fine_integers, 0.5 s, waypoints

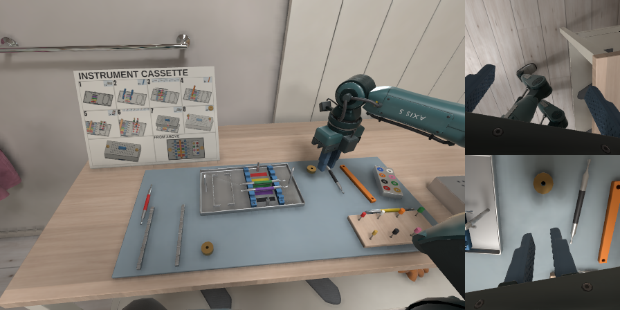R 422 -422 909, 0 1 -100, 5 -100 -1, 21. L 287 423 982, 1 1 -100, 79 -62 0, 110. Base. Camera 108 -30 1310, 71 -27 -65, -35 -94 0
42220,-42173,90913,-31344,-723,-58,2068,28700,42294,98217,-28211,-13696,-131,11000,0,0,0

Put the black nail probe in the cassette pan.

41221,-47673,87413,-31119,4178,-16,2068,28697,42304,98268,-28204,-13694,-130,11000,54,32,-3
